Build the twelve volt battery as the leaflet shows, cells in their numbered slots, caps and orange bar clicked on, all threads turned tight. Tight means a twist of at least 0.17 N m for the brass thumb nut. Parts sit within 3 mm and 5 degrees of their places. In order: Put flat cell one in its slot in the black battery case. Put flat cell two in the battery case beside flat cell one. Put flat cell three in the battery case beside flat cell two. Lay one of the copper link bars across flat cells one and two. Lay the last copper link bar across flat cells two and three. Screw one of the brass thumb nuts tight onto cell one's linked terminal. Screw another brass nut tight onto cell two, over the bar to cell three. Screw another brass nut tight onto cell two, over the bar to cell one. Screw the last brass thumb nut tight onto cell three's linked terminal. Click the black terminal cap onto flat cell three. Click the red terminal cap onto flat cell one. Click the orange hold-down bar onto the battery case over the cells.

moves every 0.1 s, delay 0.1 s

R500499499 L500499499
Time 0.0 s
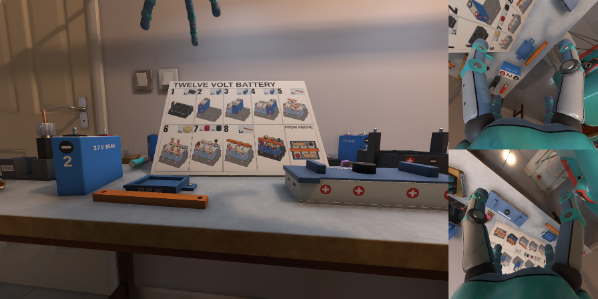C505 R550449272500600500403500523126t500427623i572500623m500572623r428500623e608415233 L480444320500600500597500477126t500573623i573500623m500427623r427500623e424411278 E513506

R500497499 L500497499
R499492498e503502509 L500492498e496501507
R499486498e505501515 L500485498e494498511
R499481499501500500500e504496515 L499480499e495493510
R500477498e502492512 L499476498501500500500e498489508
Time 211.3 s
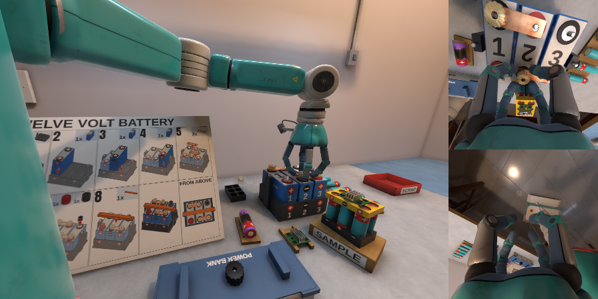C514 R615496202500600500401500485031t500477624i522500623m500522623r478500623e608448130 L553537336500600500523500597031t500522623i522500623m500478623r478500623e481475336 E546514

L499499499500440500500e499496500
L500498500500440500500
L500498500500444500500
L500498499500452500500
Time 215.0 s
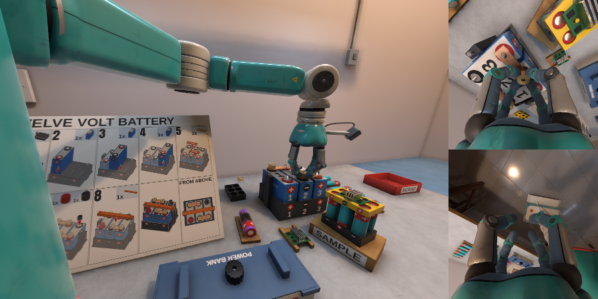C514 R615496202500600500401500485031t500477624i522500623m500522623r478500623e608448130 L553537335500600500529500404017t500515622i515500622m500485622r485500622e480476337 E546514

L499497500500556500500
L499497500500556500500
L499497500501552500500
L499497500501546500500
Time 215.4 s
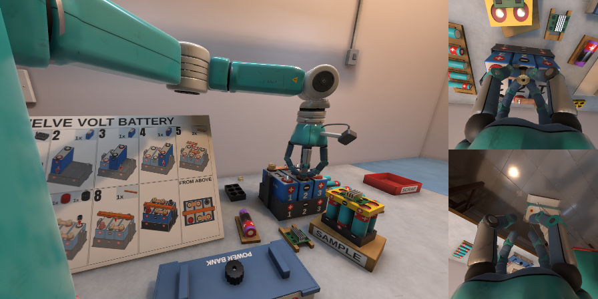C514 R615496202500600500401500485031t500477624i522500623m500522623r478500623e608448130 L553537335500600500450499414017t500515622i515500622m500485622r485500622e480476337 E546514

L499497500500540500500
L499497500500536500500
L499497500500532500500
L499497500500528500500
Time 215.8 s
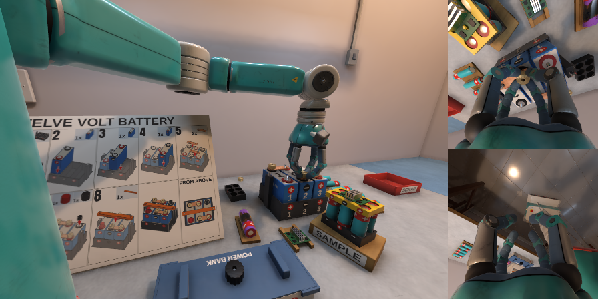C514 R615496202500600500401500485031t500477624i522500623m500522623r478500623e608448130 L553537335500600500411500455017t500515622i515500622m500485622r485500622e480476337 E546514

L499497500500523500500
L499497500500519500500
L499497500500513500500
L499497500500506500500
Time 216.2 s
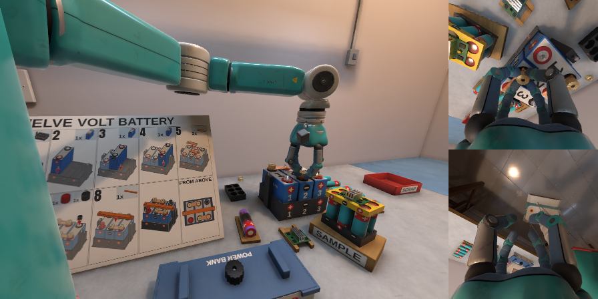C514 R615496202500600500401500485031t500477624i522500623m500522623r478500623e608448130 L553537335500600500401500483017t500515622i515500622m500485622r485500622e480477337 E546514

hold
hold
L499497500500497500500t500492496i488500494m500513493r511500494
L499497500500493500500t500497499i496500498m500505498r504500498
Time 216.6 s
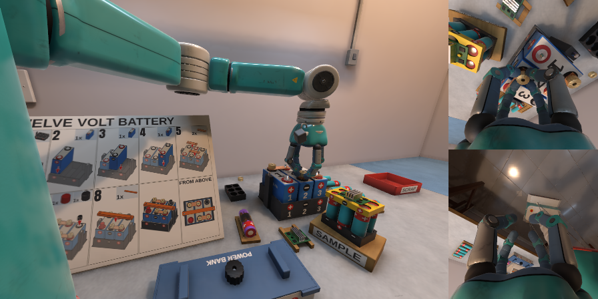C514 R615496202500600500401500485031t500477624i522500623m500522623r478500623e608448130 L553537336500600500401500489017t500515622i515500622m500485622r485500622e480477337 E546514

L499497500501488500500t500501500i501500500m500499500r499500500
L499497500501483499500t500502500i502500500m500498500r498500500
L499498499500473499500t500503500i503500500m500497500r497500500
L500498499499463500500t500503500r497500500
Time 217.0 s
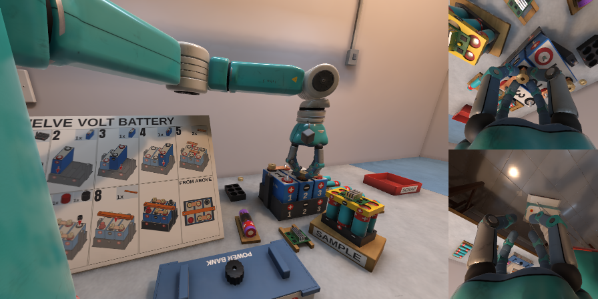C514 R615496202500600500401500485031t500477624i522500623m500522623r478500623e608448130 L553536336500600500404500473021t500517623i518500623m500483623r484500622e480476337 E546514

L500499499499452500500e503495499
L500499499500445500500t500502500i501500500m500497500r497500500
L499499499500441500500t500502500i502500500r497500501
L499499499500440500500
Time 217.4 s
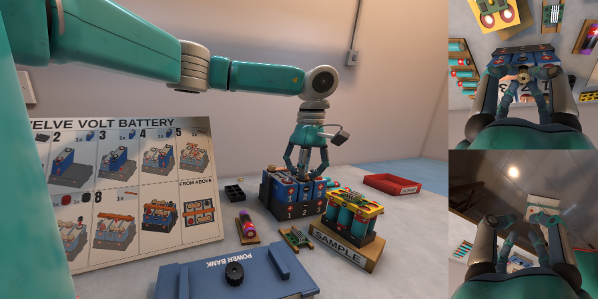C514 R615497202500600500401500485031t500477624i522500623m500522623r478500623e608448130 L553537336500600500450500413027t500520623i520500622m500480623r481500622e480476337 E546514

L499498499500440500500t500502501i502500501r498500501
L499498499500440500500
L499499499500439499500m500499500
L500499500500439499500
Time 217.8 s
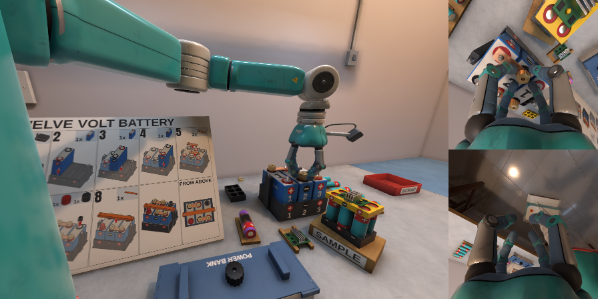C514 R615497202500600500401500485031t500477624i522500623m500522623r478500623e608448130 L553537336500600500536500407030t500522623i522500623m500479623r479500623e480475337 E546514

L500499500500440500500
L499498499500440500500
L499498499500440500500
L499498500500440500500
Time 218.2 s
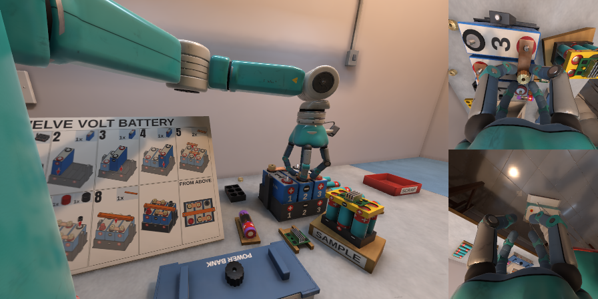C514 R615497202500600500401500485031t500477624i522500623m500522623r478500623e608448130 L553537335500600500591500458031t500522623i522500623m500478623r478500623e480475337 E546514

L500499500500440500500
L500498499500439500500
L500498499500440499500
L499498499500440499500
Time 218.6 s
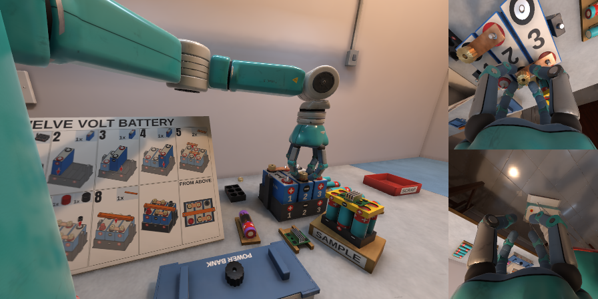C514 R615497202500600500401500485031t500477624i522500623m500522623r478500623e608448130 L553537336500600500584500554031t500522623i522500623m500478623r478500623e480475336 E546514

L499499500500440500500
L499499500500440500500e500497500
L500499499500440500500
L499498499500440500500
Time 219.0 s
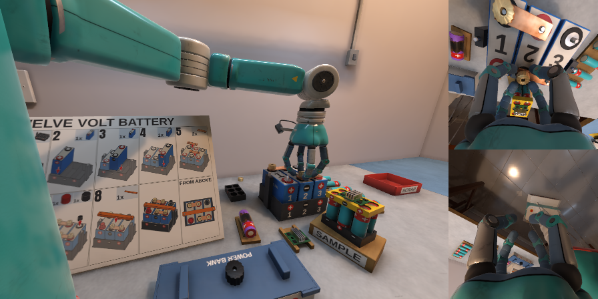C514 R615496202500600500401500485031t500477624i522500623m500522623r478500623e608448130 L553536336500600500512500599031t500522623i522500623m500478623r478500623e480474337 E546514

L500498499499440500500
L499499500500440500500
L499499500500447500500
L500498499500456500500
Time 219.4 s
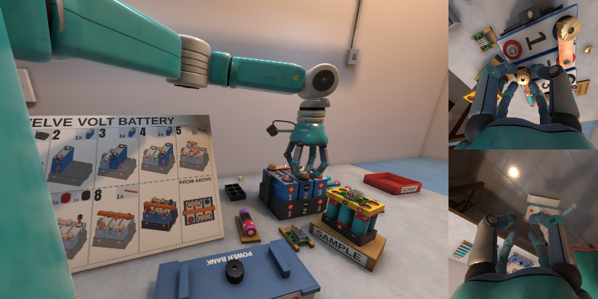C514 R615496202500600500401500485031t500477624i522500623m500522623r478500623e608448130 L553536336500600500432500573031t500522623i522500623m500478623r478500623e481473336 E546514

L500498499500465500500
L499499499500474500500
L499499500500485499500
hold
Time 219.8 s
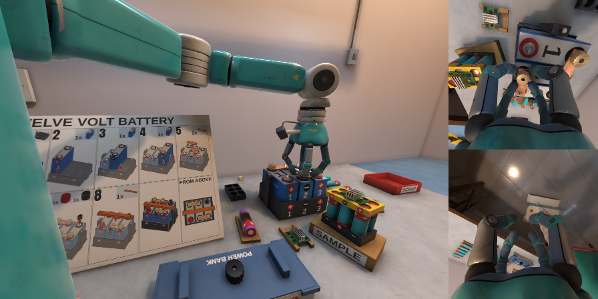C514 R615496202500600500401500485031t500477624i522500623m500522623r478500623e608448130 L553536335500600500407500537031t500522623i522500623m500478623r478500623e481473336 E546514

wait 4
L500499499
hold
hold
hold
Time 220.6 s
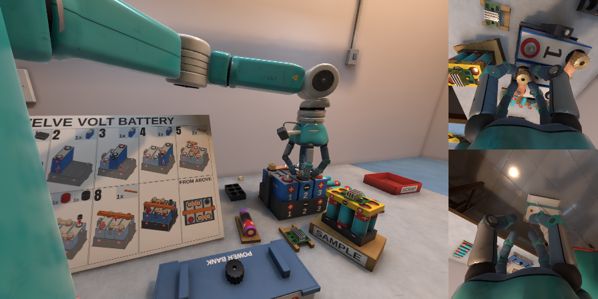C514 R615496202500600500401500485031t500477624i522500623m500522623r478500623e608448130 L553536336500600500405500533031t500522623i522500623m500478623r478500623e480473337 E546514

L499498499500503500500t500494500i495500500m500504500r505500500
L499498499500506500500
L499498499500511500500t500494500i494500500m500504500r505500500
L500499500500517500500t500496500i494500500m500505500r505500500
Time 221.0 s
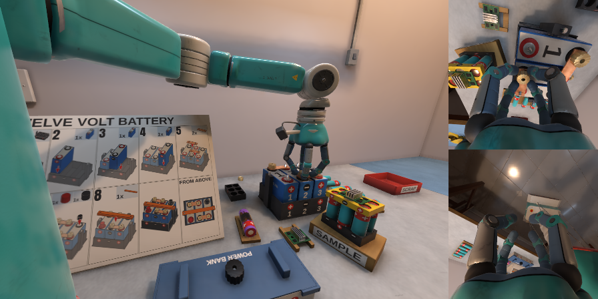C514 R615496202500600500401500485031t500477624i522500623m500522623r478500623e608448130 L553536335500600500408500538023t500517624i518500623m500481623r482500623e480473337 E546514

L500499500500527500500t500499500
L500499499500536500500t500496498i496500498m500503499r504500498
L500499499501546500500t500491495i488500493m500509495r510500494
L499499499501552500500t500488494i484500491m500513493r515500492
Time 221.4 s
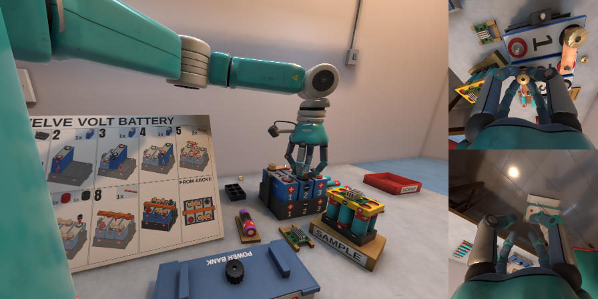C514 R615496202500600500401500485031t500477624i522500623m500522623r478500623e608448130 L553536335500600500433500574019t500516624i516500624m500484623r484500623e480473337 E546514

L500498499500555500500t500490495i487500493m500511494r512500494
L500498499500556500500i487500493
L500498499500556500500
L499497499500556500500t500490495i486500493m500512494r513500493
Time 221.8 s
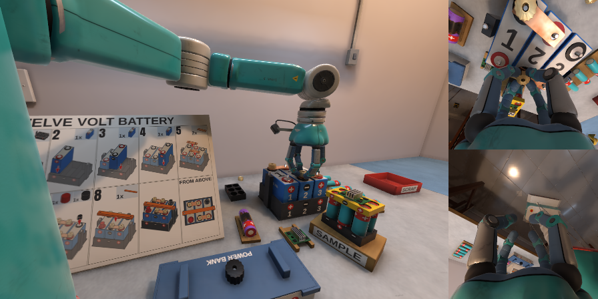C514 R615496202500600500401500485031t500477624i522500623m500522623r478500623e608448130 L553536335500600500508500600017t500515623i515500623m500485622r485500623e481474336 E546514

L499497499500555500500i487500493m500511495r512500494
L499498499500555500500
L499498499501556500500
L499497499501556500500
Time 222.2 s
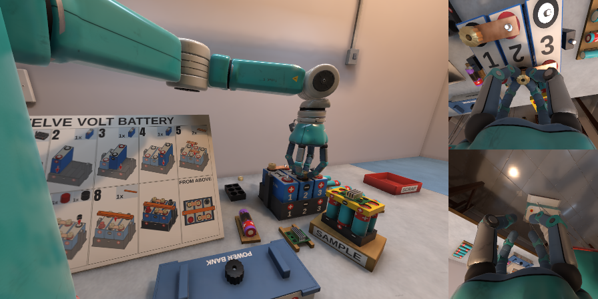C514 R615496202500600500401500485031t500477624i522500623m500522623r478500623e608448130 L553536335500600500571500570017t500515623i515500623m500484622r485500623e480475336 E546514

L499497499500557500500
L499498499500556500500
L499497499500556500500
L499497500500556500500
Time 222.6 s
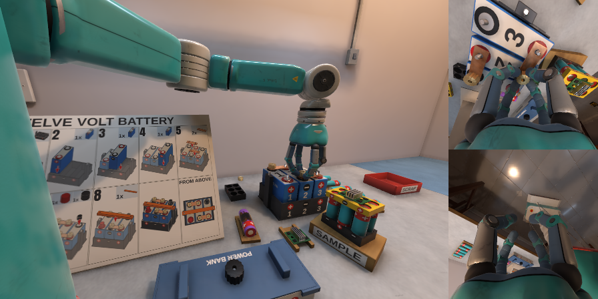C514 R615496202500600500401500485031t500477624i522500623m500522623r478500623e608448130 L553537335500600500599500485017t500515623i515500623m500484622r485500623e480475337 E546514

L499498500500556500500
L499497500500556500500
L499497500500556500500
L499497500500555500500e500497500
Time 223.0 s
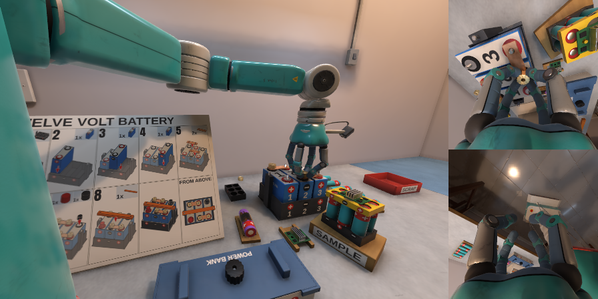C514 R615496202500600500401500485031t500477624i522500623m500522623r478500623e608448130 L553536335500600500556500417017t500515623i515500623m500484622r485500623e480476337 E546514

L499497500500555500500
L499497500500556500500
L500497500500556499500t500489494i485501492m500513493r514501492
L500497500501555499500t500488493i483501490m500514492r516501491
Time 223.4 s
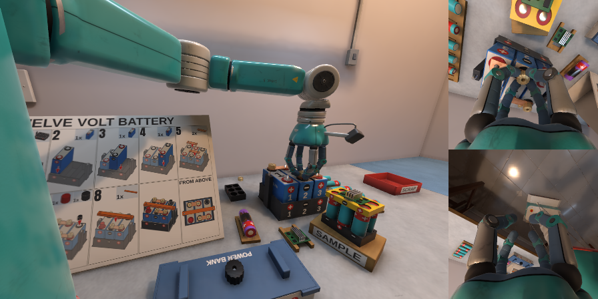C514 R615496202500600500401500485031t500477624i522500623m500522623r478500623e607448130 L553537335500600499478499402017t500515623i515500623m500485622r485500623e480475337 E546514

L499497500501550500500t500486493i481501489m500516491r518501490
L500497500500544500500i481501489r518501490
L500497500500538500500i481501489r518501490
L499497499500533500500i481501489r518501490
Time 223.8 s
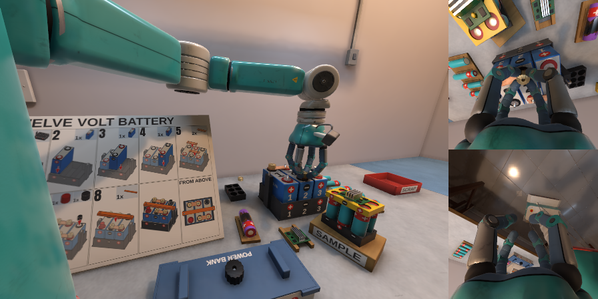C514 R615496202500600500401500485031t500477624i522500623m500522623r478500623e608448130 L553537335500600500420500440016t500514623i515500623m500485622r485500622e480476337 E546514

L499497499500529500500
L500497499500526500500t500489494i484501491m500513493r515501492
L500497499500522500500t500491495i487501493m500510495r512501494
L500497499501517500500i487501493r512501494
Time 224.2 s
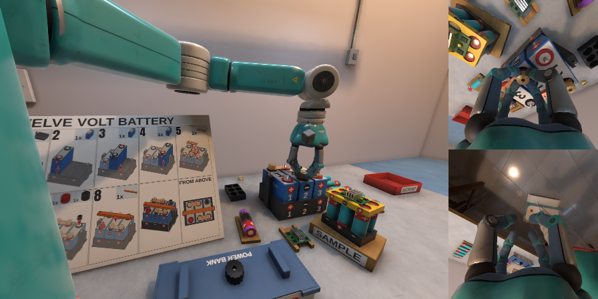C514 R615496202500600500401500485031t500477624i522500623m500522623r478500623e608448130 L553537335500600500403500477017t500514623i515500623m500485622r485500622e480476337 E546514

L499497499500509500500i487501493r512501494
L499497499500503499500i487501493r512501494
hold
Li487501493r512501494
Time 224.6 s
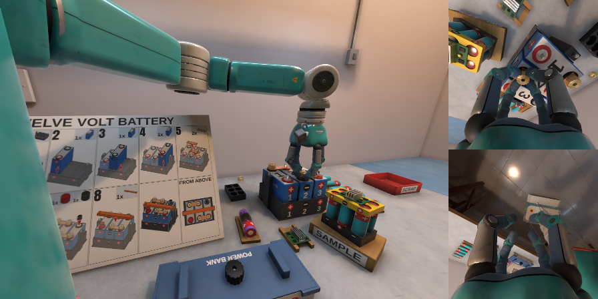C514 R615496202500600500401500485031t500477624i522500623m500522623r478500623e607448130 L553537335500600500401500489017t500515623i515500623m500484622r485500623e480476337 E546514

Li487501493r512501494
Li487501493r512501494
L500496499i487501493r512501494
Li487501493r512501494
Li487501493r512501494
Li487501493r512501494
Lt500490495i486501493m500512494r513501493
Lt500488494i484501491m500513493r515501492
L500496499500499500500t500494497i492501496m500507497r508501496
L500496499500496500500t500501500i500500501m500500501r500500501
L500496499500491500500t500502500i502500500m500498500r498500500
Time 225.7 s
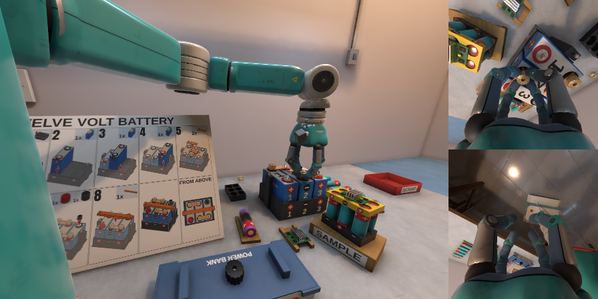C514 R615496202500600500401500485031t500477624i522500623m500522623r478500623e608448130 L553537335500600500401500488017t500515623i515500623m500484622r485500623e480476337 E546514

L499496499500487500500t500502500i503500500m500497500r497500500
L499498499500479500500t500503499i503500499m500496499r497500499
L499499499500468500500t500504500i504500500m500496500r496500500
L499499500500458500500t500504500i504500500
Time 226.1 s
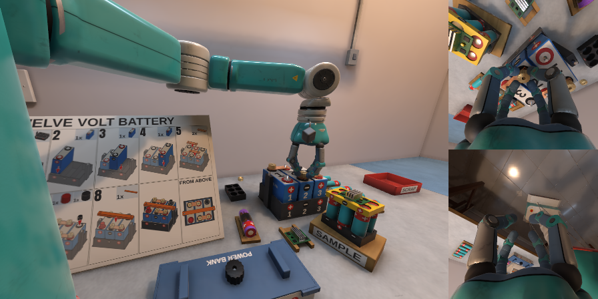C514 R615496202500600500401500485031t500477624i522500623m500522623r478500623e608448130 L553536335500600500405500468023t500518623i518500623m500482622r482500623e480476337 E546514

L499499500500448500500m500498501
L499499500500442500500
L499499499500441500500r499500500
L499499499500441500500m500499500
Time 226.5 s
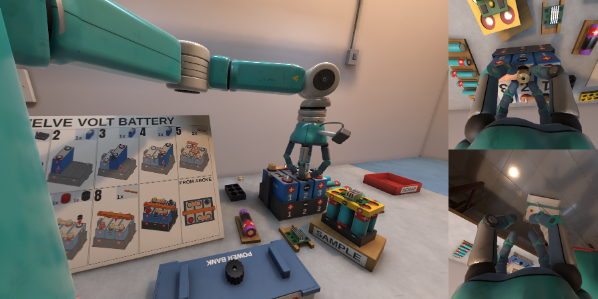C514 R615496202500600500401500485031t500477624i522500623m500522623r478500623e608448130 L553536335500600500450500413030t500522623i522500623m500479623r479500623e480476337 E546514

L499499499500440500500e499497500
L499498500500440500500
L500498500500440499500
L500498499500440499500
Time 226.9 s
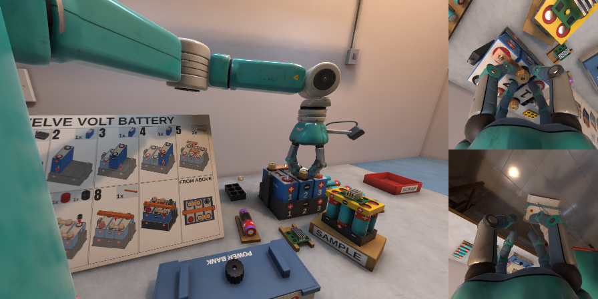C514 R615495202500600500401500485031t500477624i522500623m500522623r478500623e608448130 L553536335500600500535500406031t500522623i522500623m500478623r478500623e481475337 E546514

L499499499500440500500
L499499499499440500500
L500499500500440500500
L499498500500441500500
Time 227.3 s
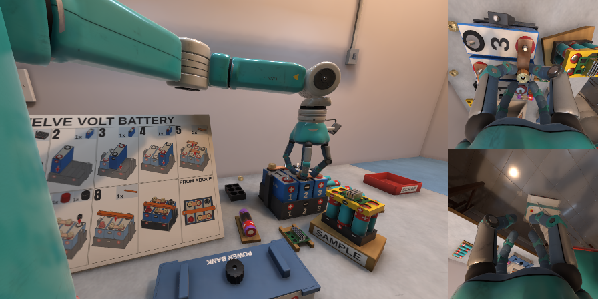C514 R615495202500600500401500485031t500477624i522500623m500522623r478500623e608448130 L553536335500600500590500457031t500522623i522500623m500478623r478500623e481474337 E546514

L499498499500441500500
L499498499500440499500
L500499500500440500500
L500499500500440500500e502494499
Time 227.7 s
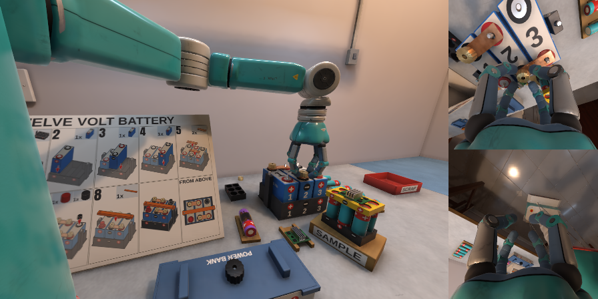C514 R615495202500600500401500485031t500477624i522500623m500522623r478500623e608448130 L553536335500600500591500542031t500522623i522500623m500478623r478500623e480474337 E546514

L499499499500441500500
L499498499500441500500
L499499499500440500500
L500498500500440500500
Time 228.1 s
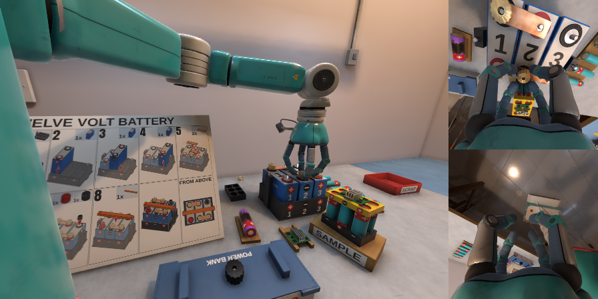C514 R615496202500600500401500485031t500477624i522500623m500522623r478500623e608448130 L553536335500600500526500597031t500522623i522500623m500478623r478500623e481473337 E546514

L500498500500440500500
L499498499500444500500
L499499499500452500500
L499499500500461500500
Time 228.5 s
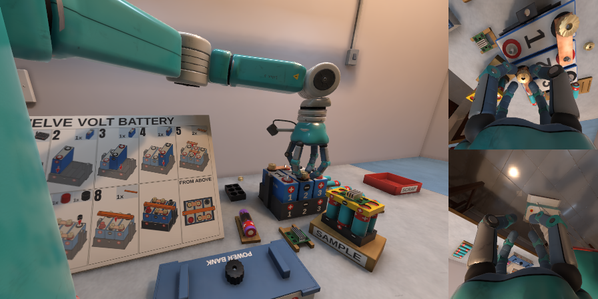C514 R615496202500600500401500485031t500477624i522500623m500522623r478500623e608448130 L553536335500600500442500582031t500522623i522500623m500478623r478500623e481472336 E546514

L500499499500469500500
L500498499500479500500
hold
L499499500500498500500
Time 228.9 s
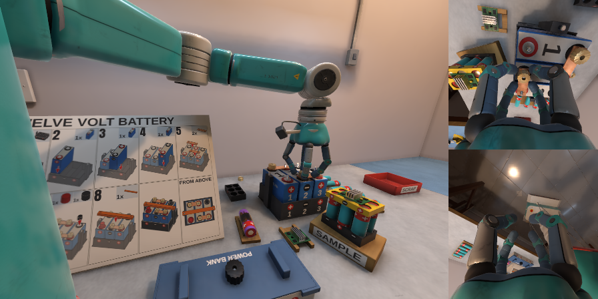C514 R615496202500600500401500485031t500477624i522500623m500522623r478500623e608448130 L553536335500600500409500541031t500522623i522500623m500478623r478500623e481472336 E546514

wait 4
L499499500
hold
hold
L499499499
hold
Lt500496500i496500500m500504500r504500500
L500499500500503500500t500495500i495500500r505500500
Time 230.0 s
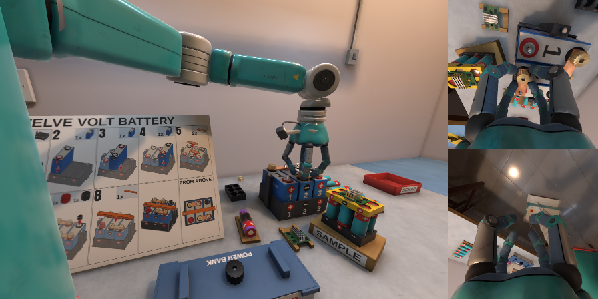C514 R615496202500600500401500485031t500477624i522500623m500522623r478500623e608448130 L553536335500600500407500537031t500522623i522500623m500478623r478500623e481472336 E546514

L500499500500506500500t500495500i495500500m500505500r505500500
L500499499500511500500t500495500i495500500m500505500r505500500
L499499499500517500500i496500500m500505500r504500500
L499499499500527500500t500496498i493500497m500506497r507500497
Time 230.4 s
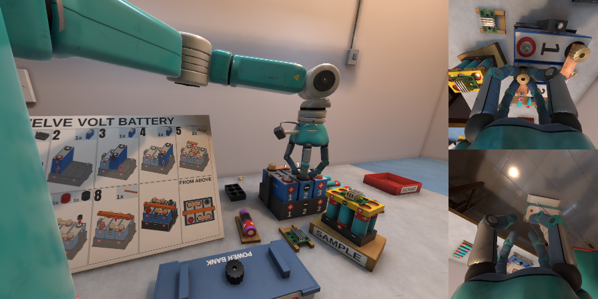C514 R615496202500600500401500485031t500477624i522500623m500522623r478500623e608448130 L553536335500600500412500548020t500516624i517500624m500483623r483500624e481472336 E546514

L499499499500536500500t500490494i485500491m500514492r516500491
L500498499500545500500t500486492i480500488m500520488r521500487
L500498499500551500500m500518489
L500497499500554499500t500486491i479500487m500520487r522500486
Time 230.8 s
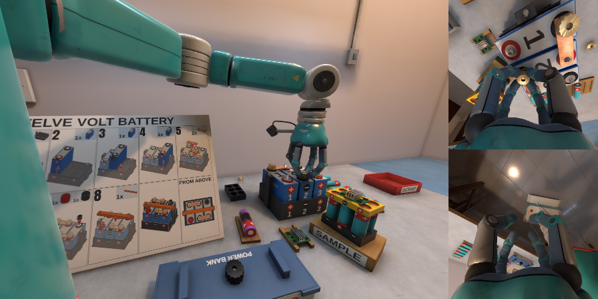C514 R615496202500600500401500485031t500477624i522500623m500522623r478500623e608448130 L553537335499600500452500588016t500515622i515500622m500485622r485500623e481473336 E546514

L500497499500555499500t500485491m500521487
L500497499500555500500
L499497499500554500500
L499497499500554500500
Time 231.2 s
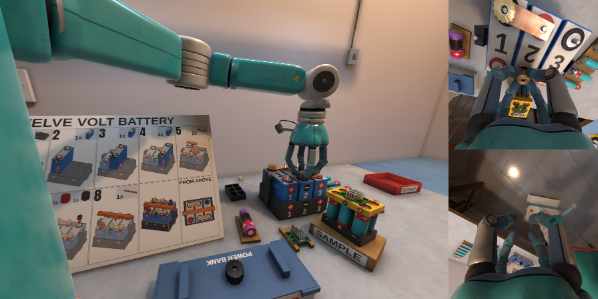C514 R615496202500600500401500485031t500477624i522500623m500522623r478500623e608448130 L553537335500600500530500595016t500514622i515500622m500485622r485500622e481474336 E546514

L499497499500555500500
L499497499501555500500
L499497499500555499500
L499497499500554500500
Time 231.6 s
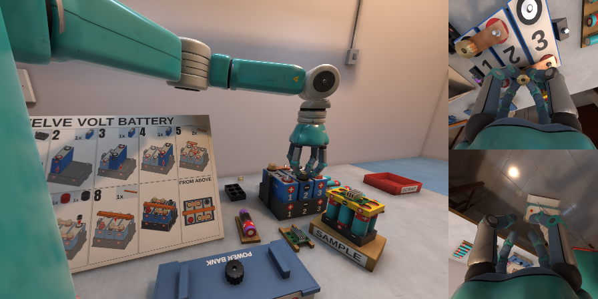C514 R615496202500600500401500485031t500477624i522500623m500522623r478500623e608448130 L553537335500600500590500544016t500514622i515500622m500485622r485500622e481474336 E546514

L499497499500554500500
L500497499501555500500
L499497499500555500500
L499497499500554500500
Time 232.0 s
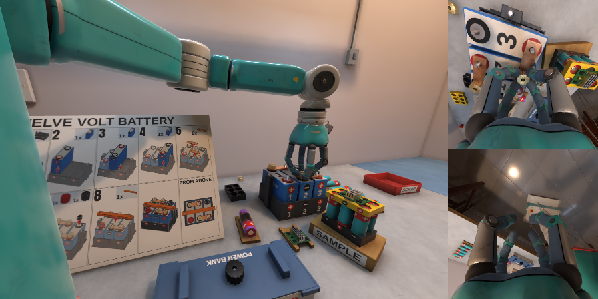C514 R615496202500600500401500485031t500477624i522500623m500522623r478500623e608448130 L553537335500600500594500467016t500514622i515500622m500485622r485500622e480475336 E546514

L500497500500553500500
L500497499500545500500
L499497499500535500500t500483490i476500484m500523485r525500483
L499497500500531500500t500481488i473500481m500526482r528500480
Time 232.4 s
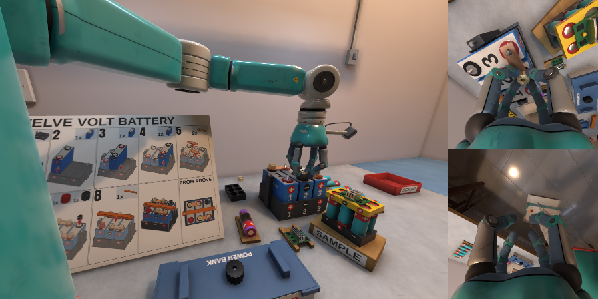C514 R615496202500600500401500485031t500477624i522500623m500522623r478500623e608448130 L553537335500600500550500414016t500514622i514500622m500485622r485500622e481476336 E546514

L500497500500529500500t500479486i470500478m500529479r530500477
L500497499500522500500i471500478
L499496500500515499500
L499498500500496500500r530500478
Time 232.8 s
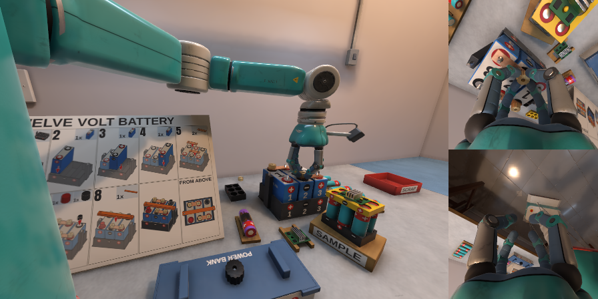C514 R615496202500600500401500485031t500477624i522500623m500522623r478500623e608448130 L553537335500600500517500401016t500514622i514500622m500485622r485500622e481476336 E546514

hold
hold
hold
hold
L499498499500504500500
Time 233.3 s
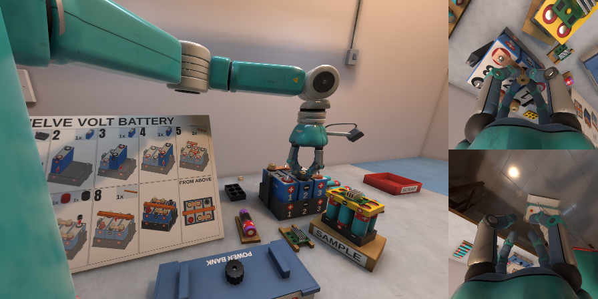C514 R615496202500600500401500485031t500477624i522500623m500522623r478500623e608448130 L553537335499600500523500403015t500514622i514500622m500485622r485500622e481476336 E546514

L499498499500509500500
L499498500500510500500
L499498500500508500500
L499498499500505500500
